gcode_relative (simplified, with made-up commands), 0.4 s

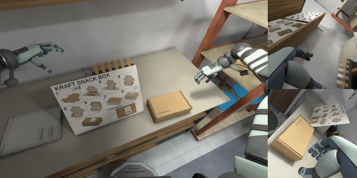R 542 -394 197, 0 0 -100, -9 100 0, 37, tips 13 14 104, 18 64 105, 4 64 105, -10 64 102. L 521 311 374, 45 -36 -82, -64 52 -57, 81, tips 13 10 103, 20 -89 104, 6 -89 105, -9 -34 56. Base. Head -2 52. Camera 130 -2 674, 61 -2 -79, -3 -100 0

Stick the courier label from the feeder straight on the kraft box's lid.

T1 G91 G1 X-0.3 Y-0.3 Z0.0 A0.0 B0.0 C0.0 S37.3
T2 G91 G1 X5.7 Y16.9 Z-9.7 A0.5 B0.5 C-1.0 S80.6
T2 M100 (thumb) 0.4 -1.7 1.3
T2 M100 (index) 0.0 5.3 0.5
T2 M100 (middle) -0.1 3.2 0.0
